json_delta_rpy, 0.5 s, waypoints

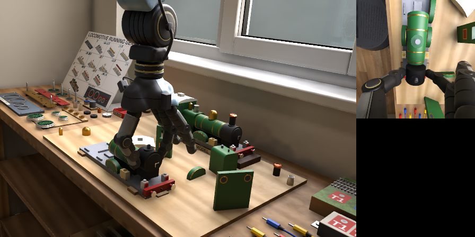R 555 -106 86, 3 0 -100, 97 23 3, 46, tips 0 -36 176, 30 108 170, 0 33 178, -30 104 172. Camera 260 -745 397, 47 83 -30, 88 -47 7

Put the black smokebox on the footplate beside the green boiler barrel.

{"arm": {"position": {"x": 0.0, "y": 0.0, "z": -4.1}, "rotation": {"roll": 0.1, "pitch": 0.2, "yaw": -0.1}, "grip": 0.20, "thumb": {"thumb_x": 0.0, "thumb_y": 6.0, "thumb_z": -1.0}, "index": {"index_x": 0.0, "index_y": 3.0, "index_z": -2.0}, "middle": {"middle_x": 0.0, "middle_y": -9.0, "middle_z": -2.0}, "ring": {"ring_x": 0.0, "ring_y": -3.5, "ring_z": 1.8}}}
